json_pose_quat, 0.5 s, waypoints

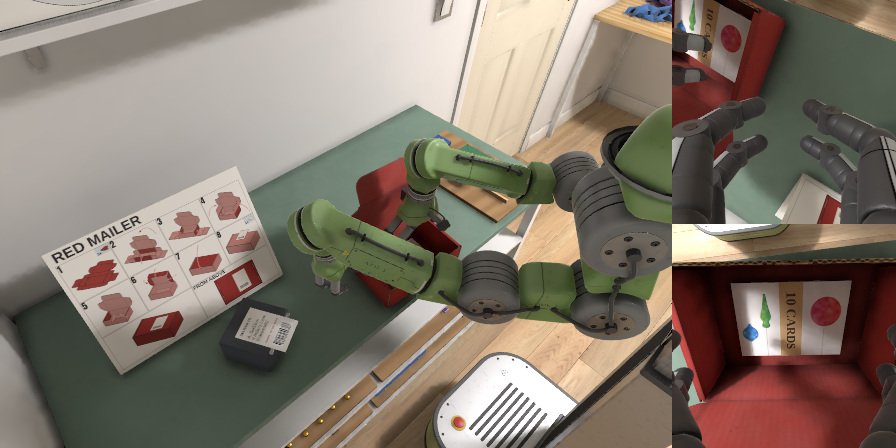R 437 145 901, 0 0 -100, 8 100 0, 126, tips 18 -88 137, 18 89 137, -18 89 137, -18 -89 137. L 454 355 933, 10 -35 -93, -29 89 -36, 29, tips 18 22 147, 18 -23 147, -18 -22 146, -18 23 147. Base. Camera 31 736 1703, 52 -44 -73, -65 -76 0
{"right": {"position": [0.437, 0.145, 0.901], "rotation": [0.002, -0.042, -0.999, 0.000], "gripper": 0.126, "thumb": [0.018, -0.088, 0.137], "index": [0.018, 0.089, 0.137], "middle": [-0.018, 0.089, 0.137], "ring": [-0.018, -0.089, 0.137]}, "left": {"position": [0.454, 0.355, 0.933], "rotation": [0.024, -0.156, 0.971, -0.182], "gripper": 0.029, "thumb": [0.018, 0.022, 0.147], "index": [0.018, -0.023, 0.147], "middle": [-0.018, -0.022, 0.146], "ring": [-0.018, 0.023, 0.147]}, "base": [0.000, 0.000, 0.000]}

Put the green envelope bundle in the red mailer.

{"right": {"position": [0.429, 0.073, 0.901], "thumb": [0.018, -0.101, 0.127], "index": [0.018, 0.103, 0.128], "middle": [-0.018, 0.102, 0.128], "ring": [-0.018, -0.102, 0.128]}, "left": {"rotation": [0.028, -0.154, 0.971, -0.180], "thumb": [0.019, 0.022, 0.147], "middle": [-0.018, -0.023, 0.147]}}
